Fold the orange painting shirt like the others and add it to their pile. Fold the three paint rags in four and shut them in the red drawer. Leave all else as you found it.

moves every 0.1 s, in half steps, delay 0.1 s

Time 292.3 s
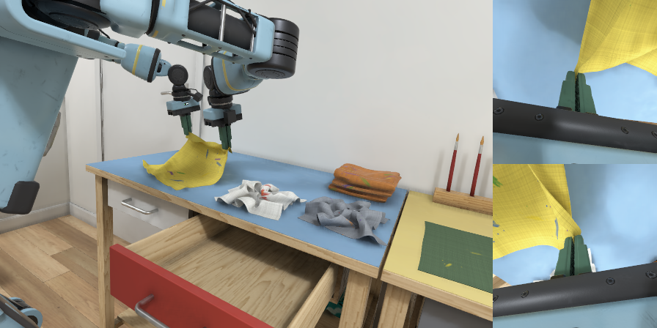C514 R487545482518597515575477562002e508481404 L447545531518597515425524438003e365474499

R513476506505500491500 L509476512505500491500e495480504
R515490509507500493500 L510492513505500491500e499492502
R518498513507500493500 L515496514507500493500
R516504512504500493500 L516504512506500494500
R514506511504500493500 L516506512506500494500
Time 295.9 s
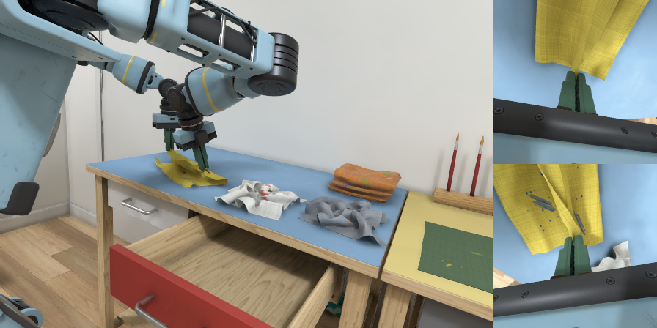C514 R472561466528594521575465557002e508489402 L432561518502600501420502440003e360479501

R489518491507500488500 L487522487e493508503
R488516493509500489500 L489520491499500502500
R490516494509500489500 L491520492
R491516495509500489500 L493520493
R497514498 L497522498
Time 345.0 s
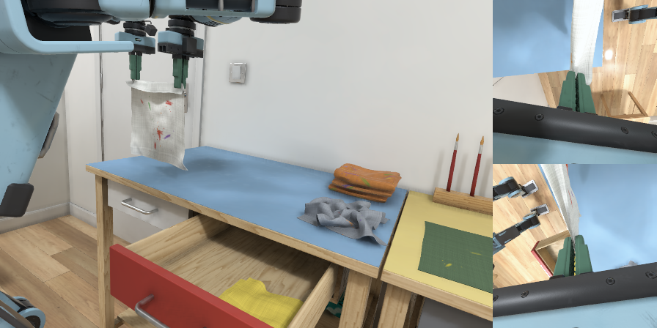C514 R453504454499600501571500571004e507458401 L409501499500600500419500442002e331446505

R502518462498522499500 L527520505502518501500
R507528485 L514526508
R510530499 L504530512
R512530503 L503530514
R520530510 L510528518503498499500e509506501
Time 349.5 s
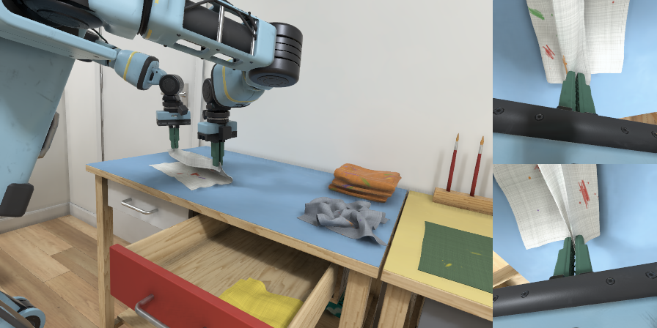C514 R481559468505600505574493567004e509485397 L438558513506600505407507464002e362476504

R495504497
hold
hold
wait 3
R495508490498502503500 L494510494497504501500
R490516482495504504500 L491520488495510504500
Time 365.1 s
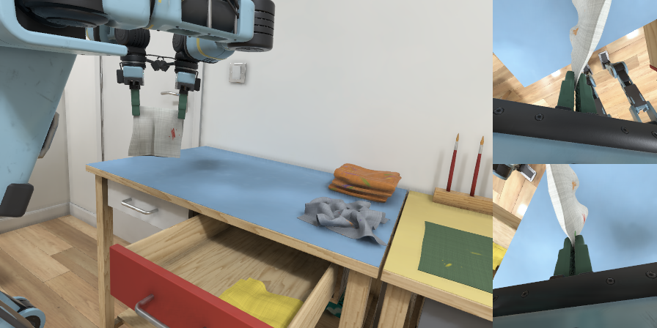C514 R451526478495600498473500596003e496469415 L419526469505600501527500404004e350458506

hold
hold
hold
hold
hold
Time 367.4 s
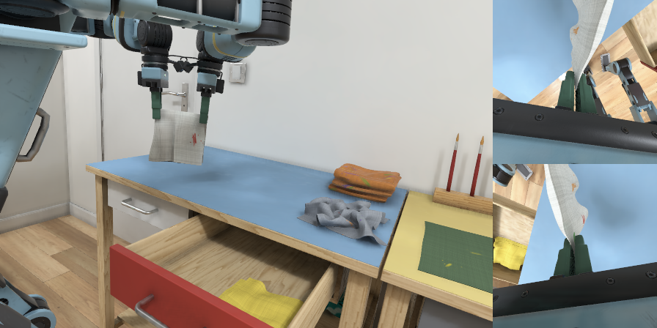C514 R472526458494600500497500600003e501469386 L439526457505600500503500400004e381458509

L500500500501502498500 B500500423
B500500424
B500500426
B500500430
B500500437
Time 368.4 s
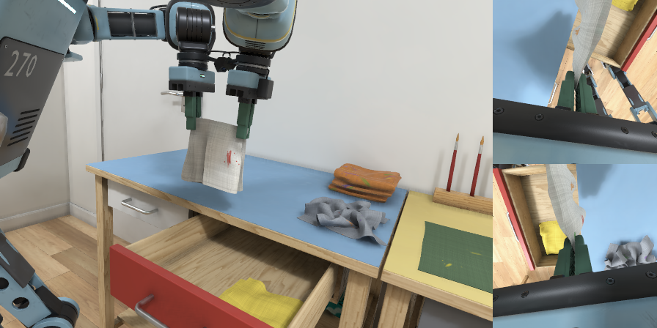C514 R498526404495600503544500590003e490469327 L469526419505600498455500411004e442458493

hold
hold
B500500500
hold
hold
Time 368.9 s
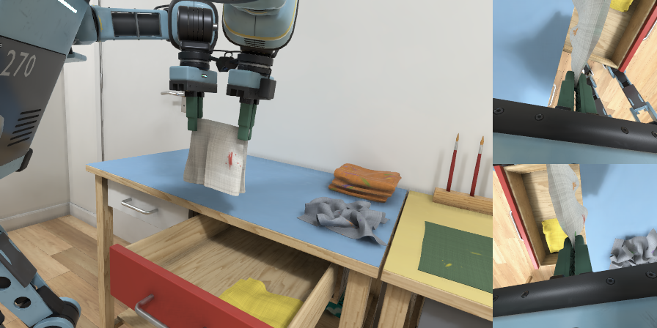C514 R498526402495600503547500588003e488469325 L470526417505600498453500412004e444458491

hold
hold
hold
hold
hold
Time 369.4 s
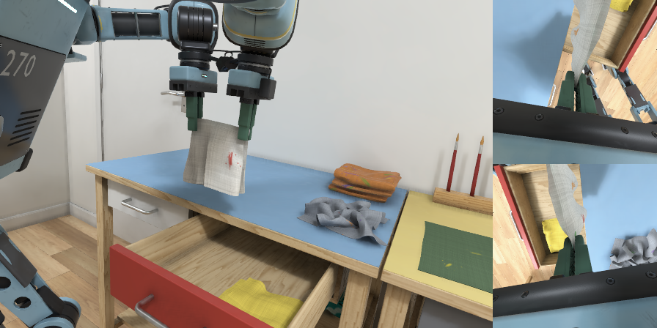C514 R498526401495600503547500588003e488469324 L470526417505600498453500412004e444458491

hold
hold
hold
hold
hold
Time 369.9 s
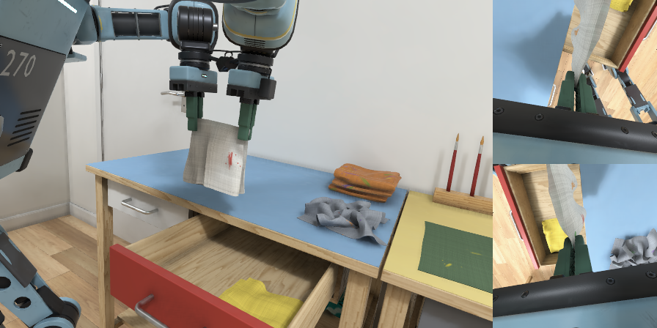C514 R499526401495600503547500588003e488469324 L470526417505600498453500412004e444458491

hold
R501506498 L500506500
R501532491500504500500 L501532494500504500500
R501560484500506500500 L505560489500506500500
R501572479500508500500 L507572485500508500500
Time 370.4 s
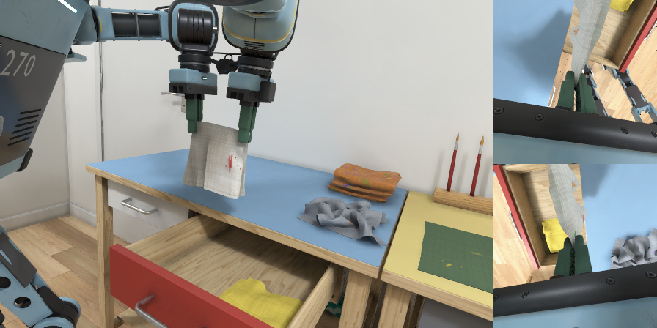C514 R499529401495600502548500588003e488471324 L470529416505600497452500412004e445460491

R501572479501508498500 L507572488500508500500
R502568485501506498500e497530489 L507566493e511534486
R502560492500506500500e498526499 L507560497498504499500e508528491
R505558496500506500500e497526501 L506558499498506499500
R503560495500504500500 L504560500500506500500
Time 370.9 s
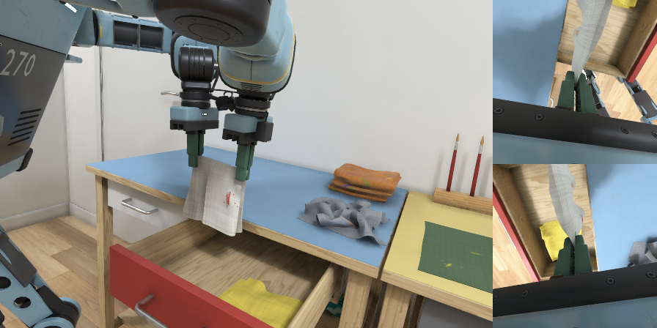C514 R499547396496600503553500585003e488480320 L472547414504600497447500415004e449470487

R504548500 L508550502
R502544504 L504544505
R504540505 L504538505
R504540505 L502540504
R504540505 L502540504
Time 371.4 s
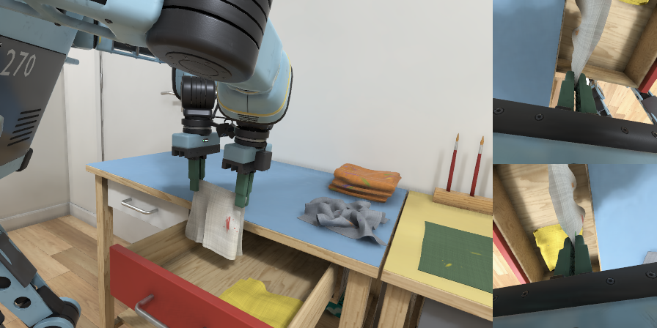C514 R500561396496600503554500584003e487488322 L473561414504600497445500416004e449478485

R502536504 L502538504
R494528494 L496528495
R489518484 L489518484
R488514478 L485514479
R485516479 L485516479
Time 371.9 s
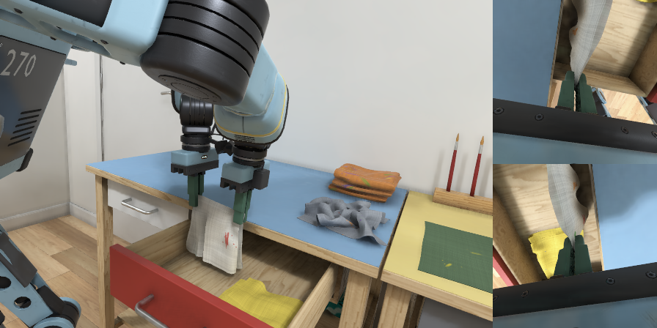C514 R500570395496600503554500584003e486492322 L472570413504600497445500416004e450484483

R485514479 L488514478
R485512479 L486512477e510506480
R486512477e501498479 L484512476
R486514477 L486512477
R488514478 L487516480
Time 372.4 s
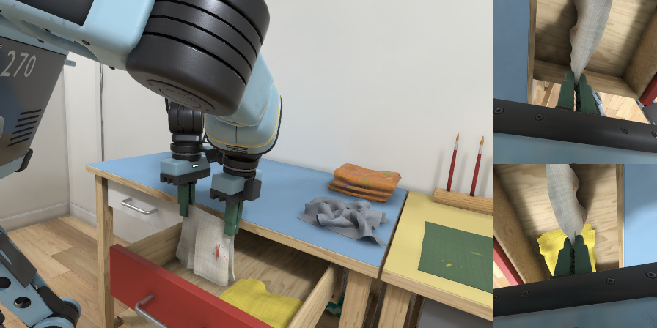C514 R495574389496600503554500584003e486494316 L468574407504600497445500416004e452487478

R487520480 L487520483
R487522483 L489522484
R487522483 L487522483
R487522483 L487522483
R490522482 L490522482
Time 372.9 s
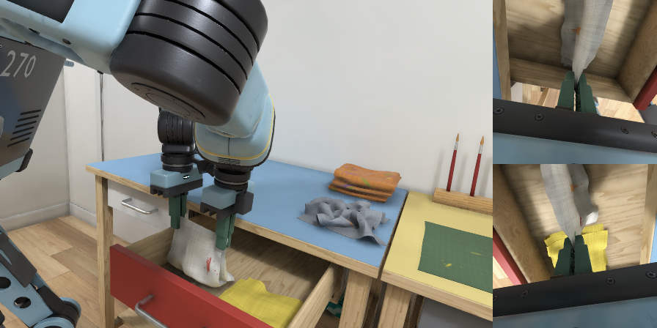C514 R492579384496600503554500584003e485496312 L465579402504600497445500416004e453492474

R490524482499502502500 L488524481
R490526482 L490526482497500501500
R487528483497500501500 L487528483
R487528483497500501500 L487528483497500501500
R489526484496500502500 L487528483497500501500e499516483
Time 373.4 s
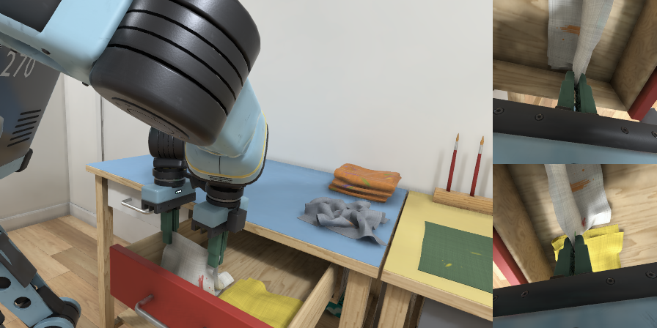C514 R489586379495600502555501584003e483499309 L462586397504600496445499416004e453498469

R489526484 L489526484496502502500
R491524485499500502500 L489524484
R491524485499500502500 L491524488499500502500
R492522486496500502500 L491520488497500501500
R491522488 L491522488496500502500
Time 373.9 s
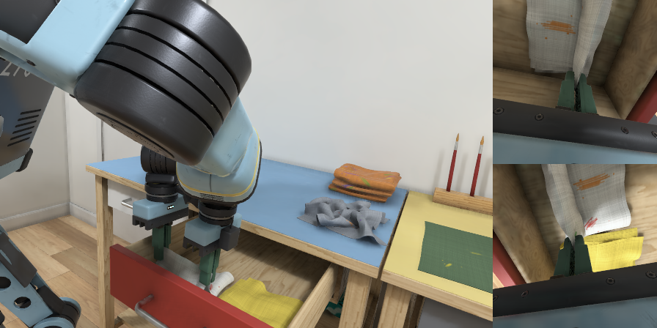C514 R486593375493600500555504584003e482503307 L459593393502600494445496417004e452503465

R490522489497500501500 L491522488496500502500
R491520488497500501500 L491520488
R495512492 L495512492
hold
hold
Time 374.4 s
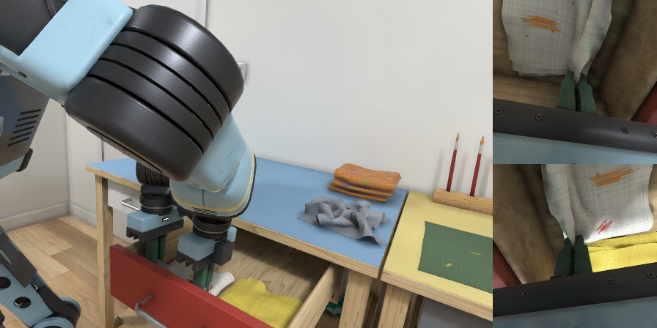C514 R484598372492600497554507584003e480505307 L457598390501600491445493417004e451507463

hold
R499500497500500500510 L499500497499500502510
R496500495500500500508 L496500495499500502507
R495500492 L495500492
R495500492500500500506 L495500492500500500504
R495500492e502492497 L495500492
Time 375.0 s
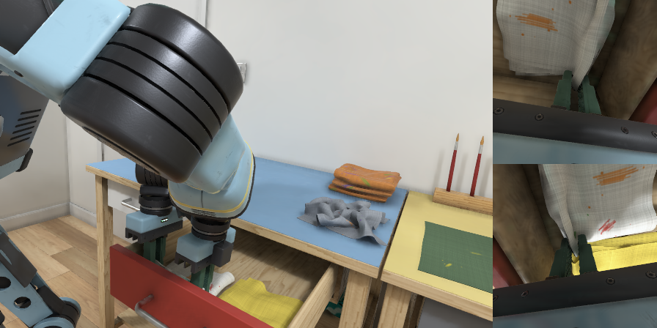C514 R483598371492600497554507584011e480505306 L456598389500600491445493417011e451507462

R494500494500500500509 L495500492500500500506
R497498493 L495500492
R495498492 L497498493
R496492495 L498490496
R499486497 L498484499
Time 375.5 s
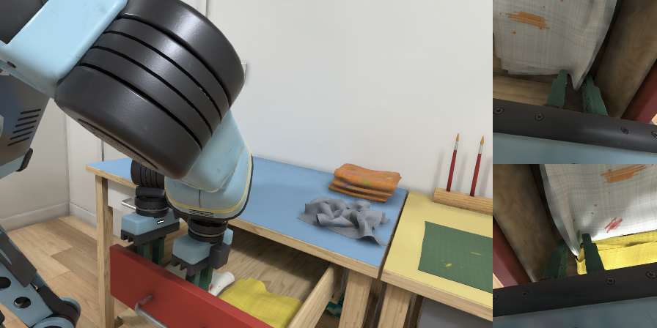C514 R482598369492600497554507584023e480504304 L455598387500600491445493417023e451508461

R501482498 L500482500
R500478500 L500480500
R501462506 L502464504e510474506
R506448509 L505446508
R505440510 L508440510
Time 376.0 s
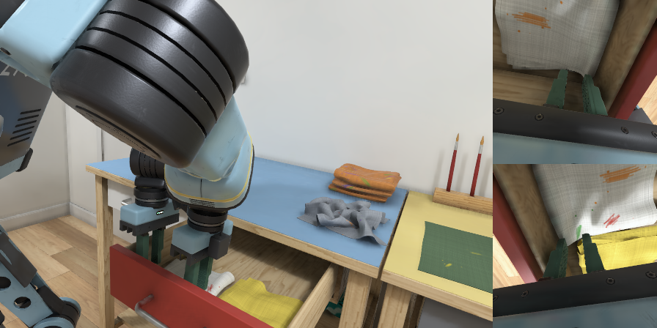C514 R482591369492600497554507584023e481501303 L455591387500600491445493417023e452504462

R507438511 L507440511
R512440519 L513438520
R517442527 L517438527e504452531
R520440533 L520440533
R521440534e514466527 L520440533
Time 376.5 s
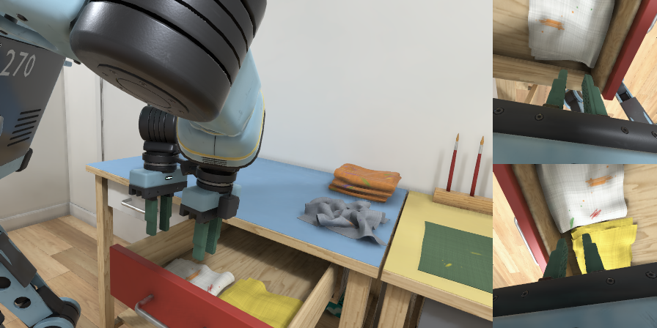C514 R485575374492600497554507584023e484493303 L458575392501600491445493417023e454493469

R520440533 L518440532
R519442530 L517444529
R512466519 L512466519
R504490505
hold
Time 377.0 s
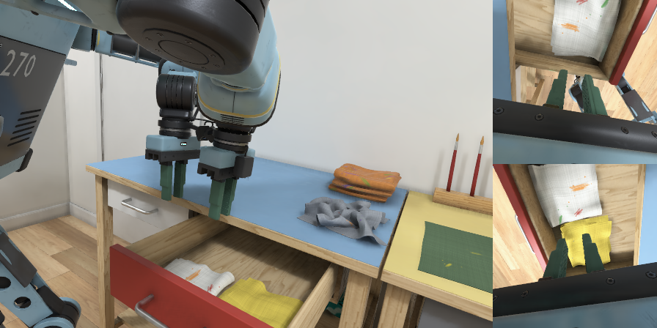C514 R490560382492600497554507584023e487486309 L462560400501600491445493417023e453483478

hold
hold
hold
R499500497 B500500502
R500500493500502500500 B500500503
R501500491 B500500505
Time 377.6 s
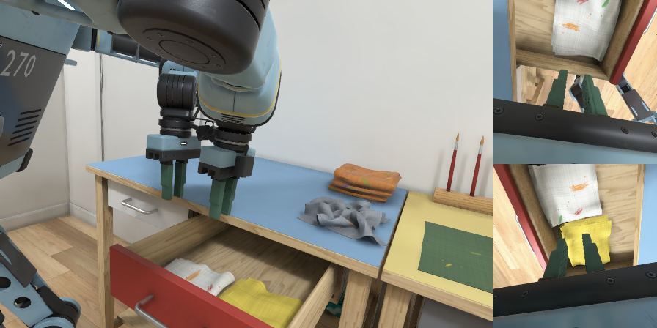C514 R490560381492600497554507584023e487486309 L462560400500600491445493416023e453483478

R501500491500502500500 B500500506
R499500490500502500500 B500500507
R500500488500504500500 B500500508
R501500484500504500500 B500500510
R500500481500504500500 B500500511
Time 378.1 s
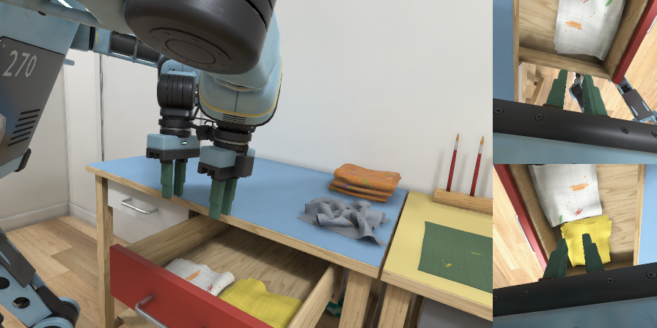C514 R490560381492600497554507584023e488485309 L462560402501600491447493415023e450483480

R500500481500506500500 B500500512
R500502481499506502500 B500500513
R499500478499506502500 B500500515
R500500477500506500500 B500500516
R501500475500506500500 B500500516
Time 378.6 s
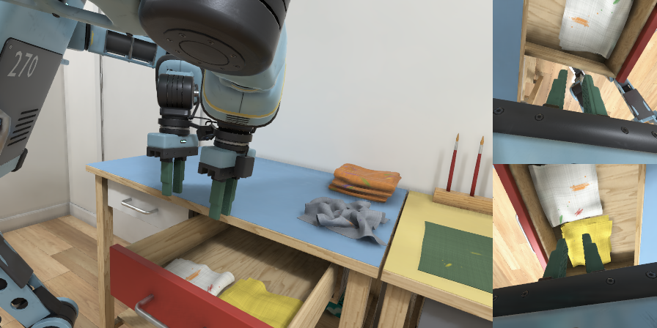C514 R490560381491600497555507584023e491485309 L461560406501600491452493413023e445483483

R500500474500506500500 B500500517
R499500471500508500500e495492474 B500500518
R500500469500508500500 B500500519
R501500468500508500500 B500500520
R499502467500508500500 B500500521
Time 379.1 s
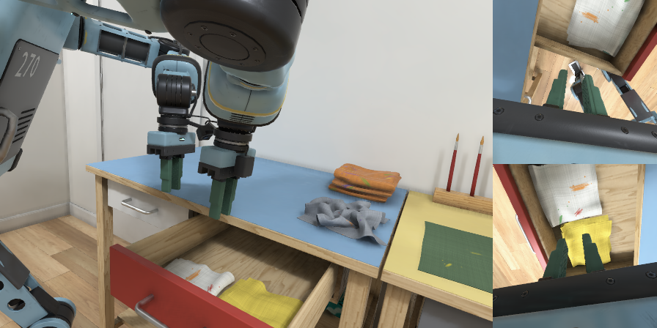C514 R490560381492600497555507584023e494484309 L459560411502600491458493410023e438483487

R498500468500508500500 B500500522
R499500467500508500500 B500500522
R500500465500508500500 B500500523
R500500465500510500500 B500500523
R500500465500510500500 B500500523
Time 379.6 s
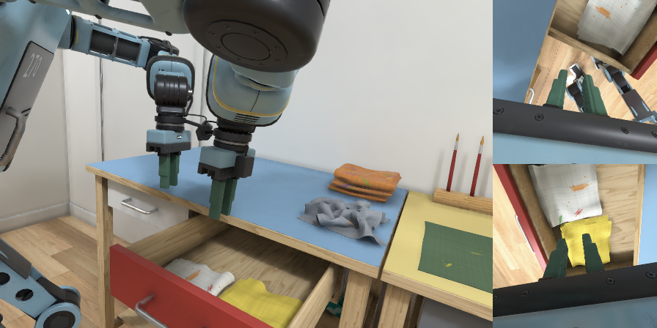C514 R490560381492600497554507584023e498484309 L456560418502600491465493406023e429483492

R500500465499510502500 B500500524
R500500462499508502500 B500500525
R500500462500508500500 B500500525
R500500462500510500500 B500500524
R500500462500510500500e490490466 B500500524
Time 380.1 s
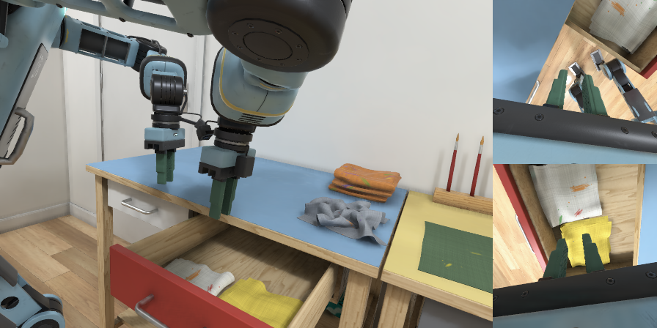C514 R490560382492600497554507584023e502483310 L452560425503600492474493404023e418483496

R500500462500510500500 B500500525
R500500462498510499500 B500500525
R500500462498510499500 B500500524
R500500462500510500500 B500500524
R500500465500510500500 B500500524
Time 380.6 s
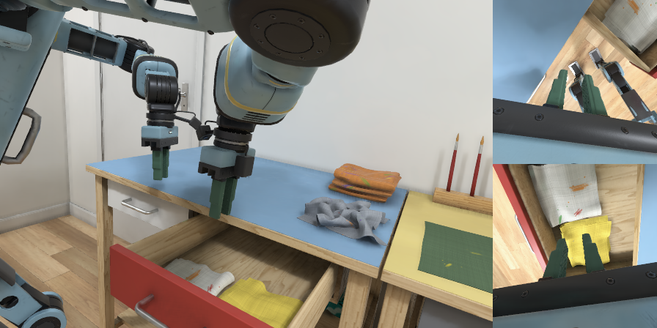C514 R490560382492600497554507584023e505482311 L447560432504600492483493402023e407483500

R500500465500508500500 B500500523
R500500465500508500500 B500500523
R499500467500508500500 B500500523
R499500467500508500500 B500500522
R499500467499508502500 B500500521
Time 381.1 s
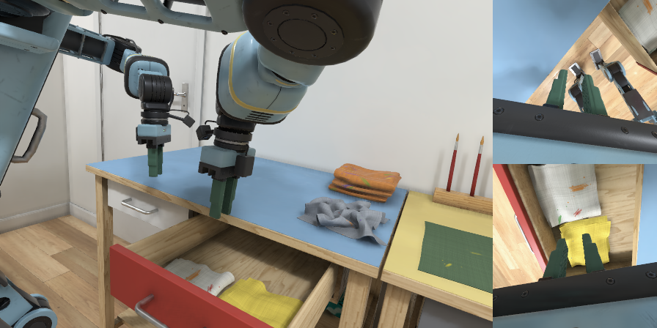C514 R490560382492600497554507584023e508481312 L442560437505600492492493401023e396483502

R500500469499508502500 B500500520
R500500469500508500500 B500500520
R499500471500508500500 B500500519
R501502472500508500500 B500500518
R501502475500506500500 B500500517
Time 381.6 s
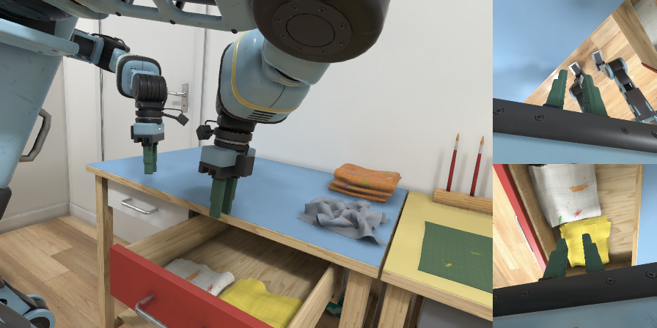C514 R490560382492600497554507584023e509480313 L438560442505600493500493400023e387483503

R500500477500506500500 B500500516
R500498477500506500500 B500500515
R499500478500506500500 B500500514
R500500481500504500500 B500500513
R502500482500504500500 B500500512
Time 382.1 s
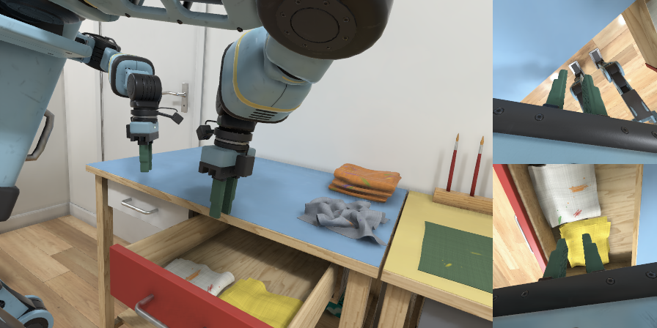C514 R490560383492600497554507584023e510479314 L434560446506600493506493400023e379483503

R501500484500504500500 B500500510
R499500486500504500500 B500500509
R500500488500504500500 B500500508
R501500491 B500500507
R500500493 B500500505
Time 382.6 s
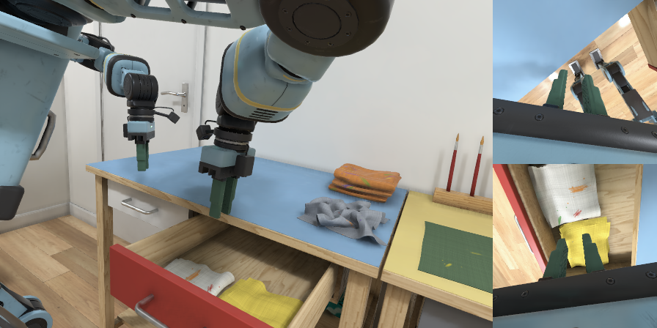C514 R490560383492600497553507584023e511479314 L431560448506600493510493401023e375483503

R500500493500502500500 B500500504
B500500503
hold
hold
R505498503500500500507 L498500503500502500503
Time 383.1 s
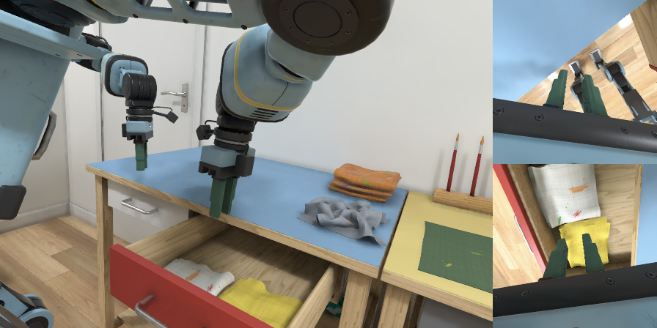C514 R490560383492600497553507584023e511478314 L430560449506600493511493401023e373483503

R531488514501500498500 L488496519502510501500
R560478528502498497507 L477490537503520502500
R574474536501498494500 L471488548505526503500
R576474537501498494507 L469490547505526503505
R574474536501498494500 L470490545505526503500
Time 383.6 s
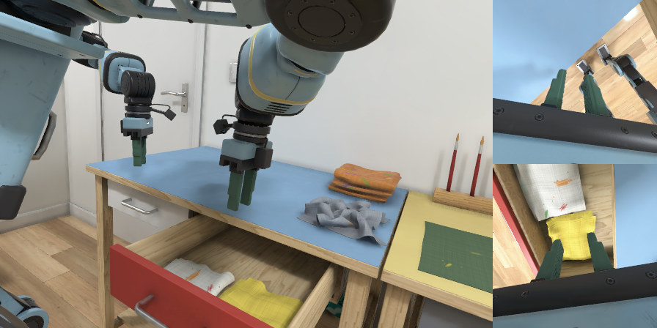C514 R501556388494600498553504585036e512478316 L426559455504600495498495400026e367480506

R575472534501498494506 L472490546505526503503
R575472534503498495500 L472490546505524503500e468474511
R577474536503498495505 L472488546505524503500
R582482539 L472488546503526502500
R586492539499498497505 L472490546502528501503
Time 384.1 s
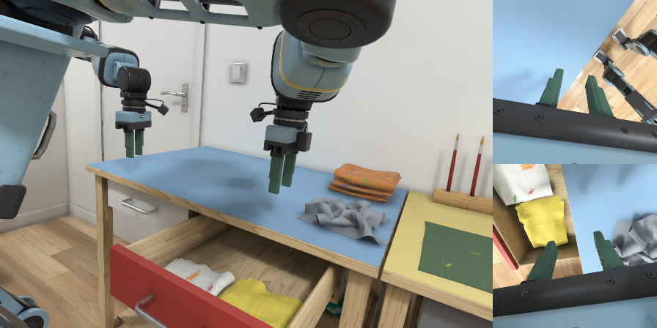C514 R521549398499600500551500586054e515476323 L418556468501600499474500403034e357474509

R589496538e516496554 L473490544500528500500
R589496538500500500505e515494559 L473490544500528500500
R590494541 L473490544500528500500
R589494538501500498505 L473490544502528501503
R589494538 L472488546502530501500e460482501
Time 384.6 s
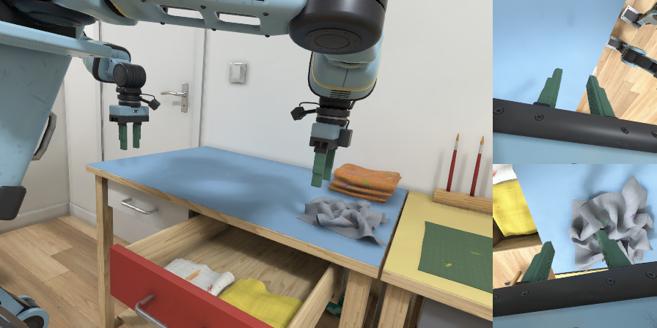C514 R546547409499600500551501586064e519476339 L410553480500600499450500414037e344471512

R583496537 L474490543500528500500
R551496524 L484494526500516500500
R516502508
L500498500
hold
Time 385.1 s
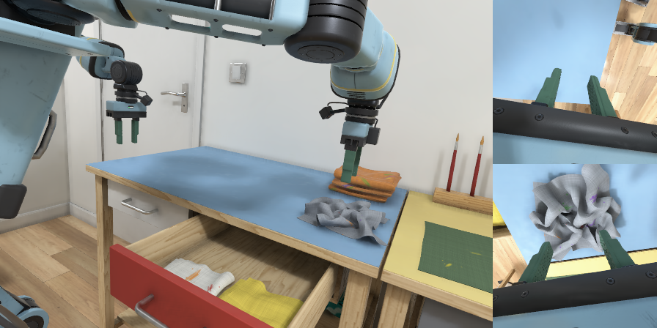C514 R562546416499600500550500586069e520477353 L405551489500600500435500424040e336469512

R500504500
R503524502
R505546503
R507558504
R507556504
